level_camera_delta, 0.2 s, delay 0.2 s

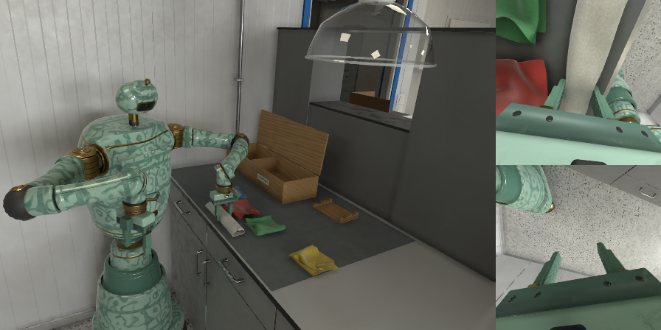R -302 604 895, 0 100 1, 87 1 -50, 68. L -69 727 1327, 0 100 0, -87 0 -49, 46. Base. Camera 1644, 2 34 94, 100 -5 0

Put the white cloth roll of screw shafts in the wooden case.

R500500500 L502488500500500500490 B500500500
